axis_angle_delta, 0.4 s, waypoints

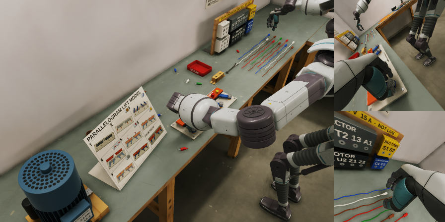R 663 -741 153, 0 0 -100, 77 -63 0, 38, tips 21 28 154, 34 87 154, 9 87 154. L 517 488 55, 0 1 -100, 5 100 1, 31, tips 22 -33 153, 34 -84 155, 9 -83 154. Base. Camera -42 1357 1085, 49 -56 -67, -76 -65 0

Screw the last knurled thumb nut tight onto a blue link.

right position: 0.0 0.0 0.0; gripper: 3.9; thumb: 0.0 0.0 -0.1; index: 0.0 0.0 0.0; middle: 0.0 0.1 0.0
left position: 0.0 0.0 -0.3; rotation: -0.41 -0.65 -0.64 0.2; gripper: 2.1; thumb: 0.0 -0.4 0.0; index: 0.0 0.8 -0.1; middle: 0.0 0.4 0.0
base: 0.0 0.0 0.0
